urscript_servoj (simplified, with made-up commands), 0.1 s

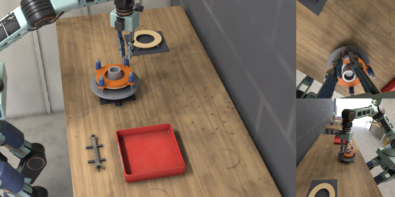R joints 32 49 66 80 -45 79 -17, 584 57 145, 0 1 -100, 79 -62 0, 22. Torso joints 328. Base. Camera 363 -1563 1231, 14 76 -63, 98 -19 -1
servoj([0.5608, 0.8577, 1.1565, 1.4042, -0.7772, 1.3752, -0.2970])
rq_move(215)
set_torso([0.328])
set_base([0.000, 0.000, 0.0000])

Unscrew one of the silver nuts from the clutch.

servoj([0.5195, 0.7981, 1.0502, 1.4030, -0.6890, 1.3332, 0.1605])
set_base([0.000, 0.000, -0.0004])
